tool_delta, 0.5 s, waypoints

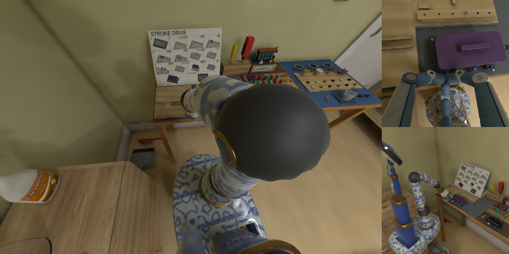R 29 531 442, 11 85 52, 87 17 -46, 3, tips 0 -9 133, 8 5 133, -8 5 133. Base. Head -14 57. Camera 563, 0 84 54, 100 0 0

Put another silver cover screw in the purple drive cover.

R503500504500499500497t500503498i496497497m503499498 B500500500 E499500
